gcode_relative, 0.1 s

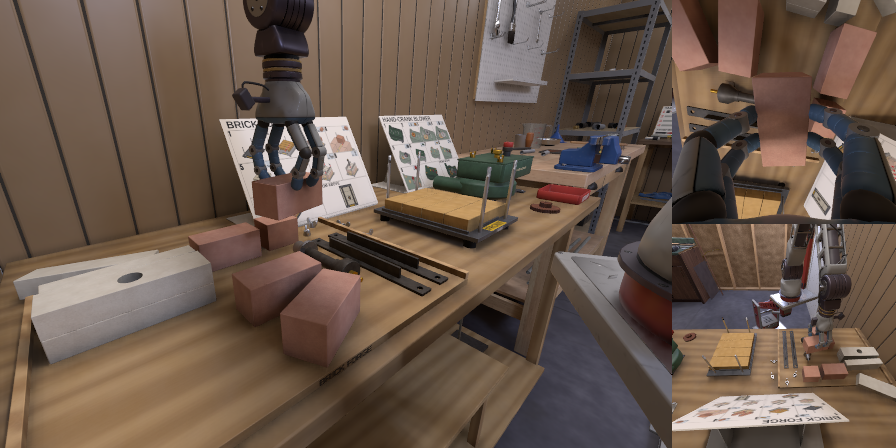R 745 -185 993, 1 0 -100, 96 -29 1, 50, tips 18 -34 146, 18 32 146, -18 32 146, -18 -34 146. Base. Camera 501 288 1096, 30 -89 -34, -95 -32 -1

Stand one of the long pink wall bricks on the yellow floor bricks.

G91 G1 X-11.2 Y-19.9 Z5.7 A0.3 B-0.3 C3.5 S35.9
